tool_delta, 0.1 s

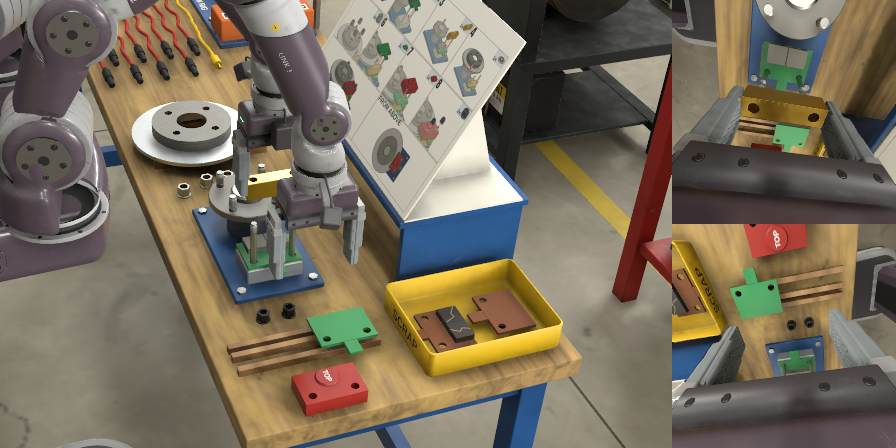R 21 909 1161, 0 100 1, -93 0 -36, 94. L -39 891 1318, -1 100 1, 93 0 37, 84. Base. Camera 1070, 3 59 81, 100 -6 0

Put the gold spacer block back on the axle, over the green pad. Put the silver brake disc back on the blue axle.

R508500500500501500500 L492500500500499500490 B500500500
